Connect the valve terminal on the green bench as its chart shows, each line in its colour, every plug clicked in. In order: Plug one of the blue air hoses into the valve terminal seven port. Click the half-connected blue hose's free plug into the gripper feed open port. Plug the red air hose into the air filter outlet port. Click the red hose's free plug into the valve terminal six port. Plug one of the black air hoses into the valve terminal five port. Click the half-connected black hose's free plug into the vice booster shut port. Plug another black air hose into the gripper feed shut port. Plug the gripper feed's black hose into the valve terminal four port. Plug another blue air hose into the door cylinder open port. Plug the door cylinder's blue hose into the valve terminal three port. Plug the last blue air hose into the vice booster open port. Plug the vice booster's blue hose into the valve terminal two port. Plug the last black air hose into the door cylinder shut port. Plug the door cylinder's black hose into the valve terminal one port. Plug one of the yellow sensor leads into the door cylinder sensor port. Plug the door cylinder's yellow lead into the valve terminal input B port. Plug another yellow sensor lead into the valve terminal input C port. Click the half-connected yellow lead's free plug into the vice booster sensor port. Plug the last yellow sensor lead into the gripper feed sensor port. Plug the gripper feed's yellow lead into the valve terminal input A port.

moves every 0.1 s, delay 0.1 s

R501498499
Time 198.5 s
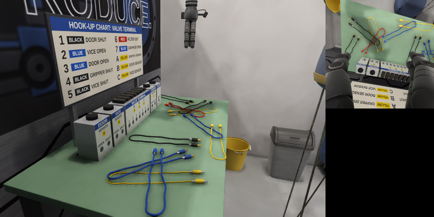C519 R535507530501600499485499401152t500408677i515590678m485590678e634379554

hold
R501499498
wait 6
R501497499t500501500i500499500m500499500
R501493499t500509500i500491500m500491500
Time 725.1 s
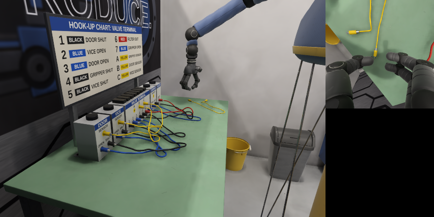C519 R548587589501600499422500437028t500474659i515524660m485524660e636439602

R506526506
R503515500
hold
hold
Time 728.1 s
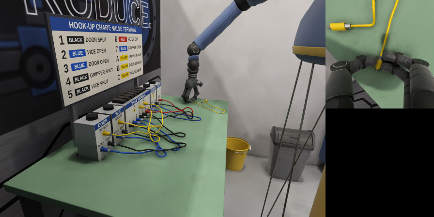C519 R548608591498600502426500433009t500482659i515515659m485513660e627444601

Rt500508495i500494497m500493496
Rt500516490i500487493m500486492
Rt500522486i500482491m500482489
hold
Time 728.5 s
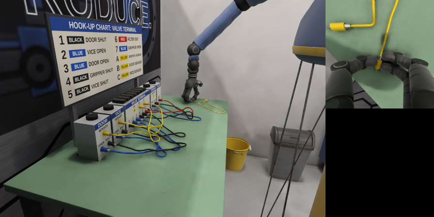C519 R548609591498600502426500433006t500484657i515513659m485512660e627444601

R501497499m500482489
R501493499
R501484499m500481489
R501473499t500517489i500485492m500484491
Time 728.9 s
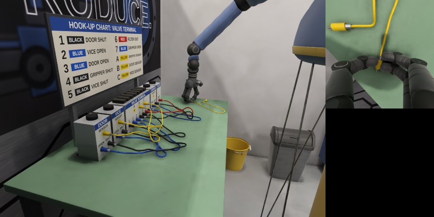C519 R549608591498600502426500433004t500485657i515513659m485511660e627444601

R501468499t500514492i500488494m500486493
R502468498t500515491i500487493m500485492
R501477499t500517489i500485492m500483491
R500488499t500520487i500483490m500481489
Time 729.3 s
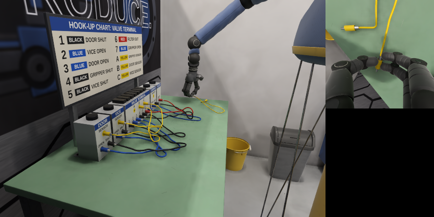C519 R549596591497600503426500432004t500485658i515513660m485512660e634440601

R500497499
Rt500518489i500485492m500483490
Rt500515491i500487493m500486492
hold
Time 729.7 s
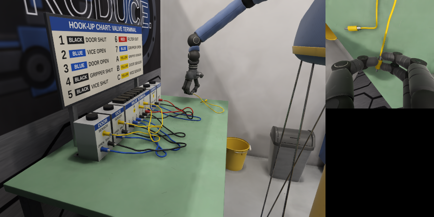C519 R548594591498600503426500432004t500485658i515513660m485511660e635439601

hold
R502497499
hold
hold
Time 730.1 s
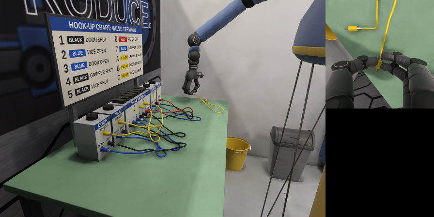C519 R549594591498600503426500433004t500485658i515513660m485511661e635439602

hold
R496491493500498500500
R490483486500496500500
R484473479500493500500t500516490m500485491
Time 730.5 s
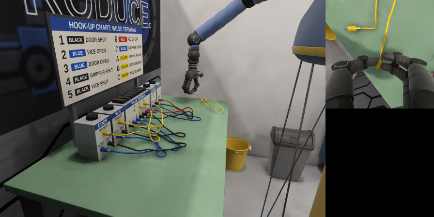C519 R547591589498600502428500431004t500485658i515513660m485511661e635439601

R478467473499490499500t500515491m500485492
R473464468499486499500t500516490m500485491
R470465464499483499500t500518489i500485492m500483490
R468474462500482499500t500520487i500483490m500481488
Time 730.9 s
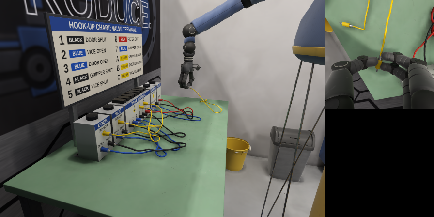C519 R537578578498600501440500420004t500485658i515513660m485511661e632439601

R464484459499482498500t500521486i500482490
R462495457499482498500m500480488
R461500456500482499500t500518489i500485492m500483490
R463503457500483499500t500515491i500487493m500485492e449511487
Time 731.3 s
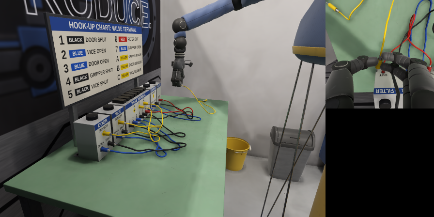C519 R522573562499600500463500407004t500485658i515512660m485511661e617443599

R463504456500485499500
R464507460500489499500
R466514465500493500500
R473522480500496500500
